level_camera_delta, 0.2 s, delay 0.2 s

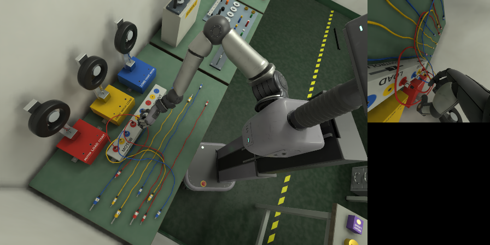R -77 771 307, -83 54 16, -15 5 -99, 14, tips 13 21 91, 14 58 92, 5 37 61, -8 34 54. Base. Camera 891, 16 92 36, 99 -17 0

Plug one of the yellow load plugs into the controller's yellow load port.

R534490529527493467500t500500500i500500500m500500501r500500501
